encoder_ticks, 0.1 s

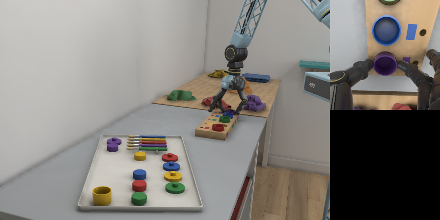R joints 65 43 1 118 -2 19 -32, 311 -508 56, 1 0 -100, 86 -51 1, 47, tips 0 -36 176, 30 94 176, 0 35 178, -30 95 176. Torso joints 553. Base. Camera 962 1182 510, -18 -95 -25, -98 18 4
2788,2532,2064,3389,2030,2267,1682,47,0,-36,176,30,94,176,0,35,178,-30,95,176,553,0,0,2048

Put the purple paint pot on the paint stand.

2789,2532,2064,3389,2030,2266,1682,54,0,-41,176,30,98,174,0,39,178,-30,99,174,553,0,0,2048
